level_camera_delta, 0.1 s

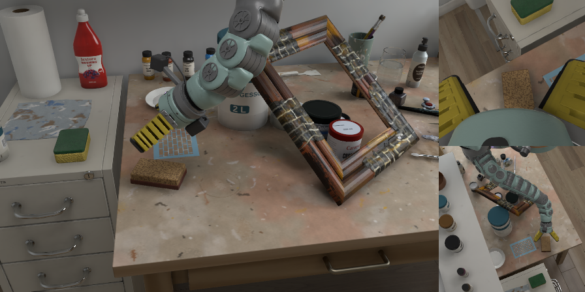R -133 398 661, -75 63 18, 23 0 97, 87. Camera 515, 0 55 83, 100 0 0

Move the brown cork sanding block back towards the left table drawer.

R499498499500500500499
